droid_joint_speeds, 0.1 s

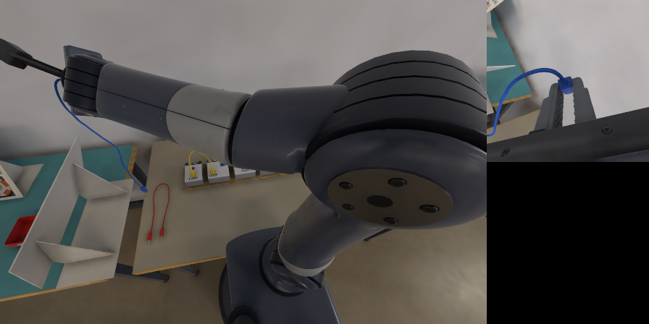R joints -54 10 83 -44 22 -10, 442 429 555, 75 58 -32, 54 -27 80, 15. Torso joints 574. Base. Head -10 54. Camera 12 142 770, 58 -10 -81, -18 -98 0

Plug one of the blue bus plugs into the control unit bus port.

[0.00, 0.00, 0.00, 0.00, 0.00, 0.00, 1.00, 0.000, 0.000, 0.000, 0.00, 0.00, 0.00]
